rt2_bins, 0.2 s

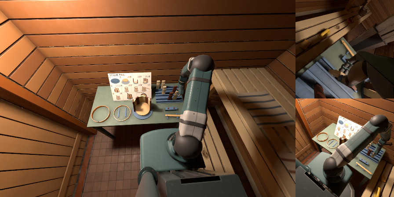R 553 -164 952, 37 10 -92, -93 1 -37, 8, tips 15 32 124, 24 55 126, 6 56 125. Base. Head -4 58. Camera 10 168 1744, 53 -4 -85, -7 -100 0

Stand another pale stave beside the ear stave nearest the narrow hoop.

0 121 128 152 128 129 126 255 128 128 128 128 128 128 128 128 128 128 128 128 128 128
